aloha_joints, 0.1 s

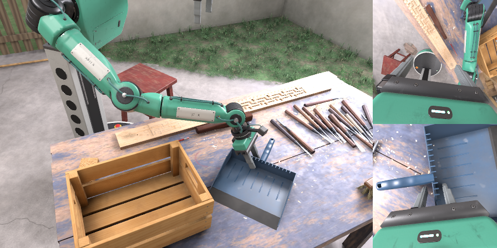R joints 55 12 -45 42 26 -59 31, 865 -229 27, 50 -7 -86, -14 -99 0, 40. L joints 114 9 -91 79 113 -97 71, 576 -47 472, 0 0 -100, 0 -100 0, 110. Torso joints 647. Camera 870 -968 798, -27 71 -65, 93 36 1
[1.991, 0.160, -1.590, 1.379, 1.969, -1.695, 1.241, 1.00, 0.967, 0.201, -0.782, 0.729, 0.460, -1.022, 0.544, 0.36, 0.647]

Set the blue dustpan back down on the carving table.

[1.992, 0.160, -1.590, 1.379, 1.969, -1.695, 1.241, 1.00, 0.959, 0.212, -0.782, 0.764, 0.457, -1.042, 0.554, 0.36, 0.647]
